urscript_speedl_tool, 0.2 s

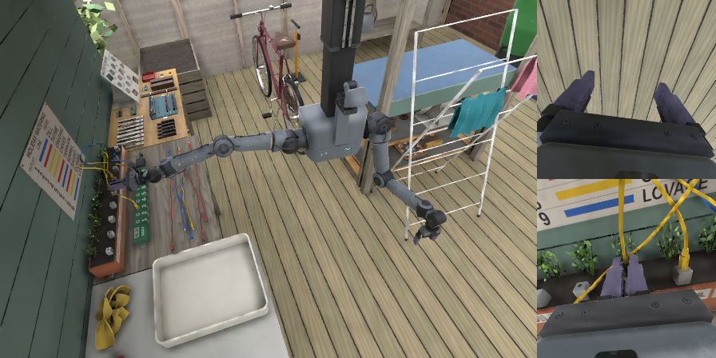R -851 1042 967, -97 5 -26, -26 0 97, 11. L 734 1535 883, 0 100 0, 98 0 20, 94. Base. Camera 1976, -6 74 67, 100 9 0

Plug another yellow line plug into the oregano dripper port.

speedl(in_tool([-0.041, 0.000, -0.004, 0.00, 0.00, 0.00]), a=5) # right
rq_move(254) # right
speedl(in_tool([0.000, 0.000, 0.000, 0.00, 0.00, 0.00]), a=5) # left
rq_move(0) # left
set_base([0.000, 0.000, 0.00])
